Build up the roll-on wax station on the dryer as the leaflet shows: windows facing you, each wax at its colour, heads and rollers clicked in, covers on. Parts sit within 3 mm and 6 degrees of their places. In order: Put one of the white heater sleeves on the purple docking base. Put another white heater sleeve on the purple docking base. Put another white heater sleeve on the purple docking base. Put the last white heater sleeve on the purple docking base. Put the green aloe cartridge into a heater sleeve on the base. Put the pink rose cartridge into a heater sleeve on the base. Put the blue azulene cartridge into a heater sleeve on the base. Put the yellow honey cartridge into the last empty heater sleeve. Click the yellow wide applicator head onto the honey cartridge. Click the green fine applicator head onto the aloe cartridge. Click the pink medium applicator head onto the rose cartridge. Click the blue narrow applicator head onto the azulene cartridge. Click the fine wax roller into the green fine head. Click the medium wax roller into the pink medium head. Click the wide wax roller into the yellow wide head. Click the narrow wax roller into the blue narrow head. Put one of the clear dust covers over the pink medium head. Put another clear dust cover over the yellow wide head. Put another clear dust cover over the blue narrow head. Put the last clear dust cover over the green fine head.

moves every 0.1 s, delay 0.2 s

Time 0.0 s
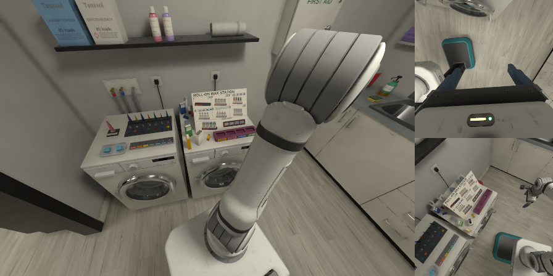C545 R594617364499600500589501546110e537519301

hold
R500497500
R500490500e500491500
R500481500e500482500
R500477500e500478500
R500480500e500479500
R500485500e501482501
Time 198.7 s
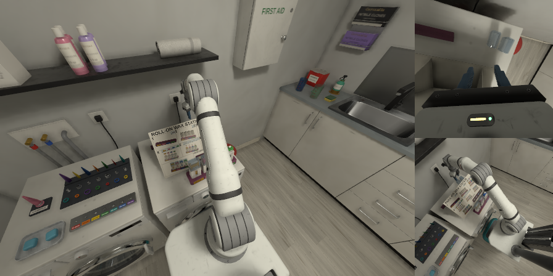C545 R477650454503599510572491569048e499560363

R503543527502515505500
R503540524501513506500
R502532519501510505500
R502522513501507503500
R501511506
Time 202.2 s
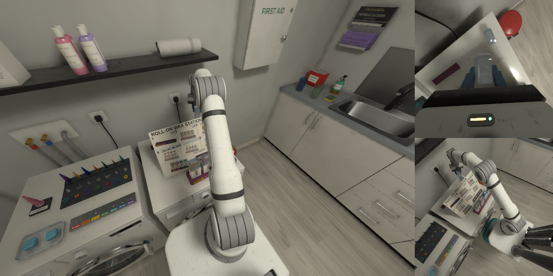C545 R486635453499599515599502490037e506548355

R518468462499519500500
R520479458499518499500
R522491453499518499500
R523501450499518500500
R523511450499517500500
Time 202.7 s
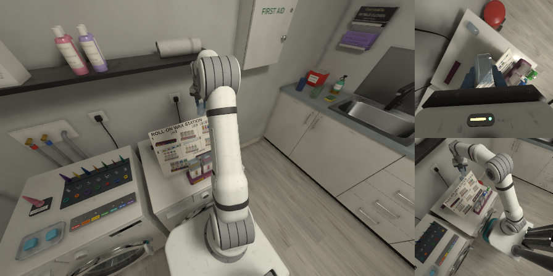C545 R494618436503599514591503460037e510534339

R522518452499517500500
R521524455499516500500
R520527456499516500500
R520529456500515499500
R520530457500515499500
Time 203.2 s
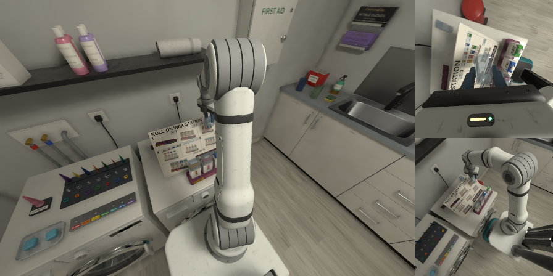C545 R506625410508599512574502432037e515523321

R518530459499514499500
R517529463499512499500
R513524471499509499500
R509516479499507499500
R505508489
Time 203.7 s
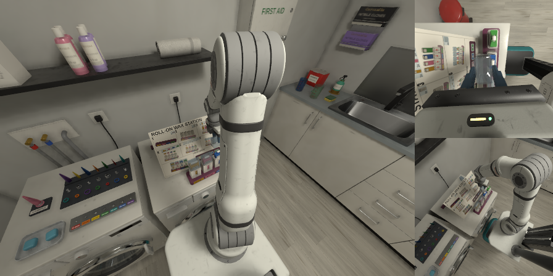C545 R517641387512599509553501415037e517520313

hold
hold
hold
R498495501501499499500
R496491502
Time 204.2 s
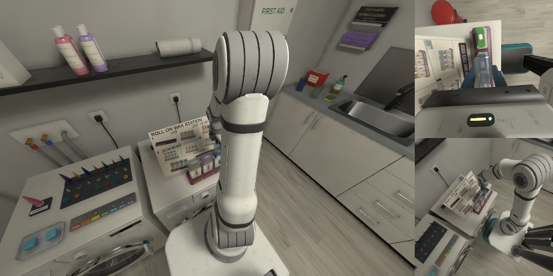C545 R519645381513599507548500412037e518520312

R497493501
hold
hold
hold
R500502500
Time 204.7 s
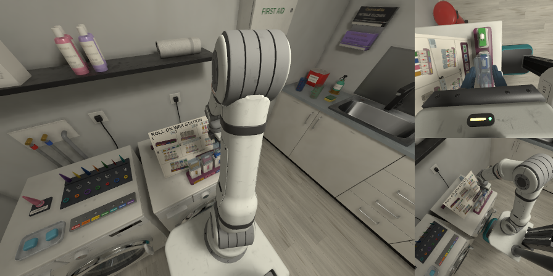C545 R518643382514599508548500413037e518520311

R499506501
R499515501
R500523500
R500526500
R500525500
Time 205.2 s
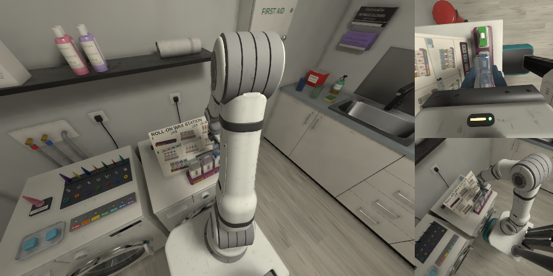C545 R518648382514599508548500412037e517521314

R500518499
R500511500
R500507500
R500506500
hold
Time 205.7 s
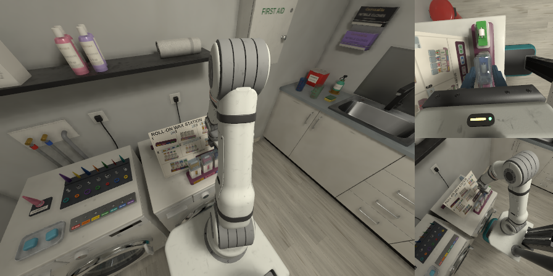C545 R518658382514599508548500412037e516524323

hold
R500502500500500499500
hold
hold
R501503500500500500513
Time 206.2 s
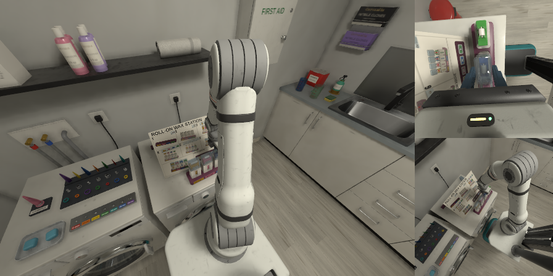C545 R518658382514599508548500413037e516524324

hold
hold
R500502500
hold
hold
hold
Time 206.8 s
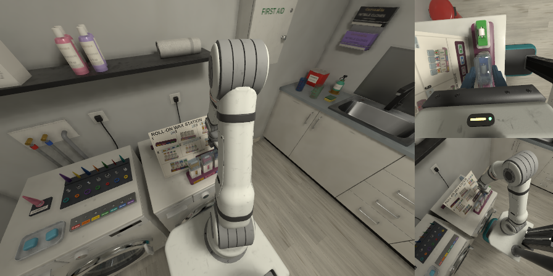C545 R518658382514599508548500413037e516524324

hold
R500498499
R500489499
R500478500
R500471504500499500500
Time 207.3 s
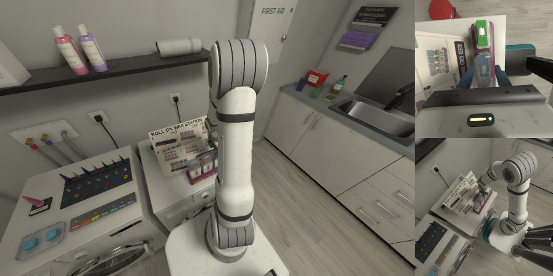C545 R518659382514599508548500413050e516525324

R500470510500497500506
R500470523500494500500
R500469535500491501500
R500471542500488501500
R499474546500487501500
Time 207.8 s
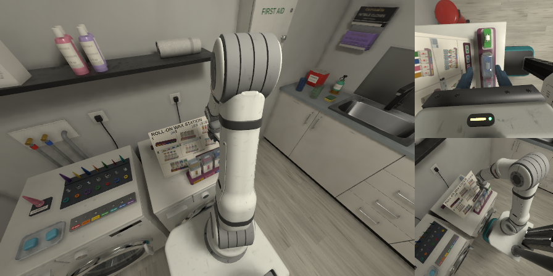C545 R518644387514599509553500415056e517521316

R498477549500486501500
R498480550500486501500
R498484551501485501500
R498487551501485501500
R497492552501484500500
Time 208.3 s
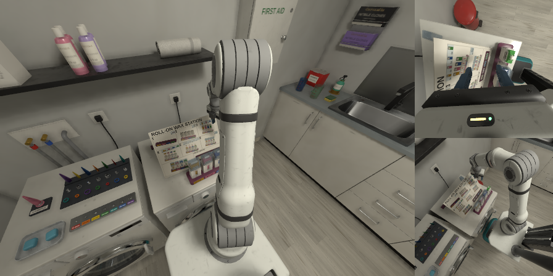C545 R517631412509599511572502430056e518525325

R496498552500483500500
R494508549500483499500
R492517546500483499500
R488525543500482499500
R485532539499482499500
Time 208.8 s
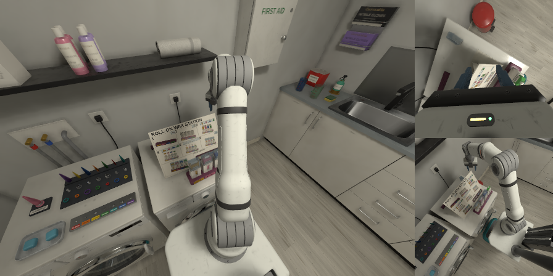C545 R515628440505599513590502455056e517537345

R483536535499483499500
R481538532500483499500
R480540530500483500500
R480542528500483500500
R480544525501483500500
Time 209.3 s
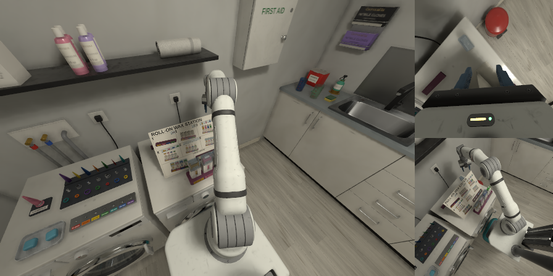C545 R507645460502599512599500487056e514559365

R480544522501483500500
R482543519502483500500
R484541516503483501500
R487532512502487501500
R491522508502491500500
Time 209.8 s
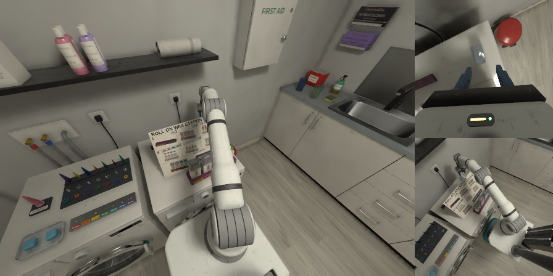C545 R497669473498599512598500519056e509585377

R495512504
hold
hold
hold
R500510500500499501500
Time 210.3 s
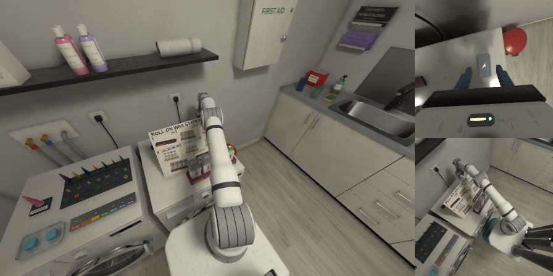C545 R492679477495599514594500533056e508596380

R500520501
R500525501499499500500
R500521501
R500513500
R500505500
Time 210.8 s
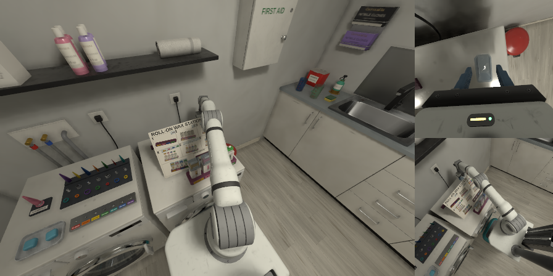C545 R492686478495599514594500535056e508601381

hold
hold
R500500499500500500460
R500500499500500500460
R500499500500500500460
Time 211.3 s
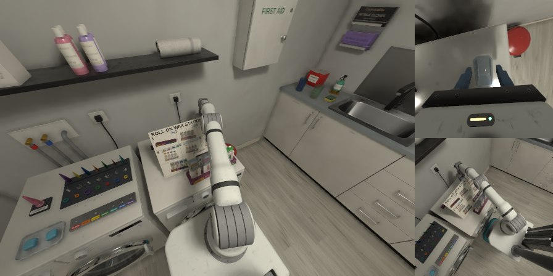C545 R492690478495599514594500535056e508604382

R500499500500500500460
R500500500500500500460
R500500500500500500490
R500498500500500500490
R500489499500500500490
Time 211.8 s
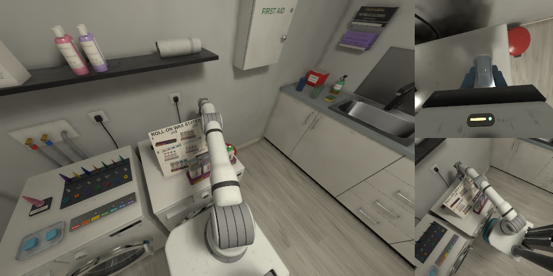C545 R492690478495599514594500535038e508604382

R501477499500501500500
R503464496500504500500
R506457492500507500500
R508451488499511501500
R509448485499513501500
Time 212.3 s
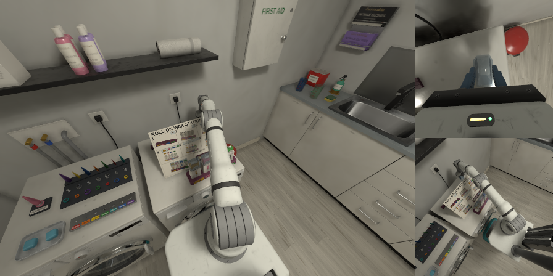C545 R493679476495599514595500531038e508591379

R510447484499515501500
R512448482499516501500
R513449481499516501500
R513450480499516500500
R513451478499516500500
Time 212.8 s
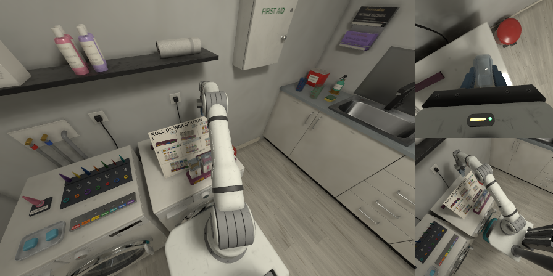C545 R499651468497599514600502505038e511566369

R514452476499517501500
R517454474499517500500
R518458470498517500500
R520468465499518500500
R523478459499518499500
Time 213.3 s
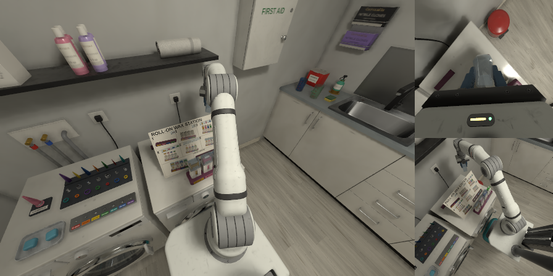C545 R506625456501599513596502474038e515547355

R525491455499517499500
R525503453499517499500
R524514453499517499500
R522520454500516499500
R520524455500515499500
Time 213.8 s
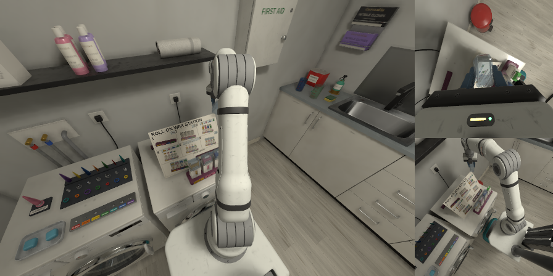C545 R519619432506599511582501443038e519531336

R519527456500514499500
R518529457500514499500
R517529457500514499500
R515528458500513499500
R513527461500512500500
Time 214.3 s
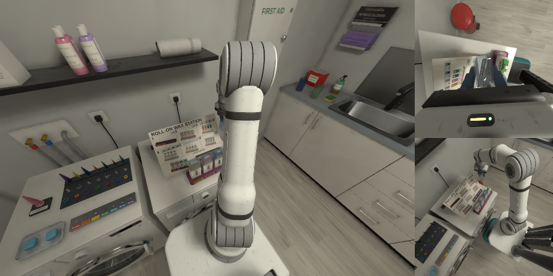C545 R529632411510599509566500424038e522525325

R510521469500510500500
R507515478500507500500
R503507488
R501502496
hold
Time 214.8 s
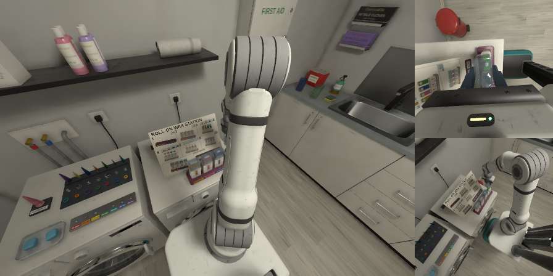C545 R535645392512599508549500413038e523523320

hold
hold
hold
R500502500500500499500
R499506501500501499500
R499515501
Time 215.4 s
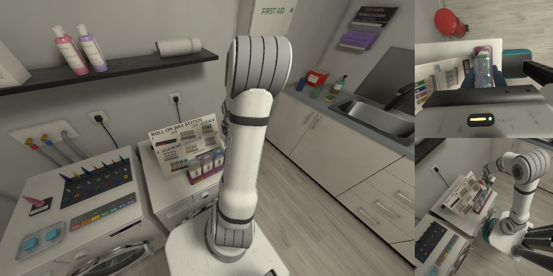C545 R536646391513599507549500413038e523523320

R500523500
R500527500
R500526500
R500519500
R500511500
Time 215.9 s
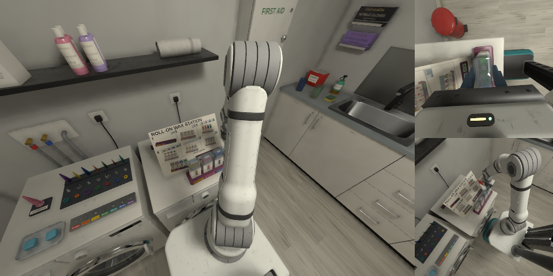C545 R535656391514599507548500412038e524526326

R500507500
R500506500
hold
hold
R500503500500500500513
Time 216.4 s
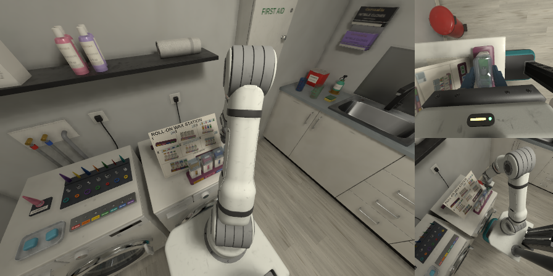C545 R535661391513599507548500412038e524528331

hold
hold
hold
R500497500
R500487499
R500477499
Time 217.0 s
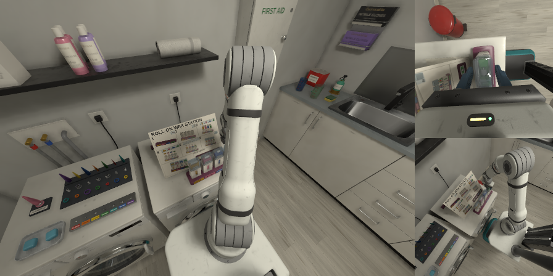C545 R536662391513599507548499412051e524529332

R502468496
R504463493499500501520
R506459486498500503500
R508459480498500504500
R508467481498500504500
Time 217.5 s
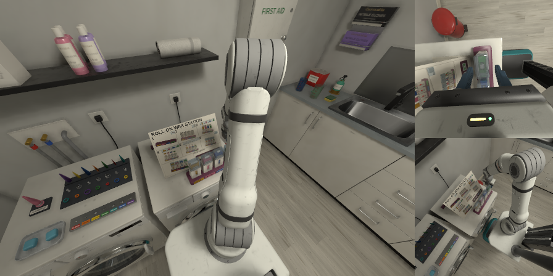C545 R536649390513599507548500412051e524523321

R506477486498500503500
R503489494
R501496499
hold
hold
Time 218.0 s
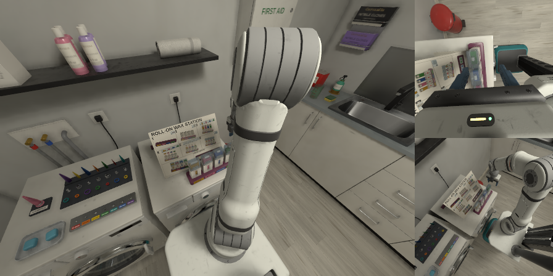C545 R540634382507600504548500412071e524519306

hold
hold
hold
hold
hold
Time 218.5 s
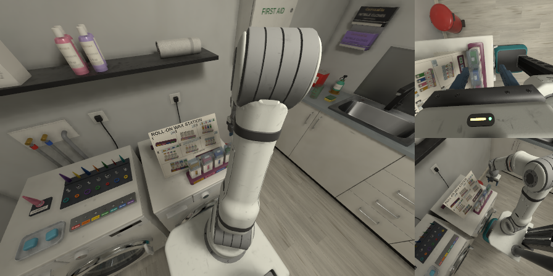C545 R540633382507600504548500412071e524519306

hold
hold
hold
hold
hold
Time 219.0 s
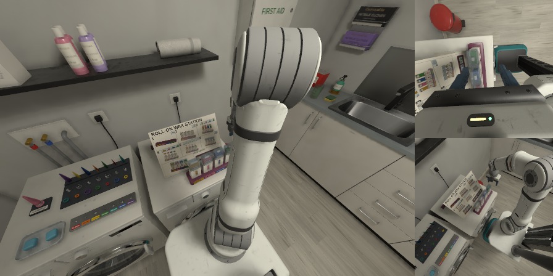C545 R540633382507600504548500412071e524519306

done
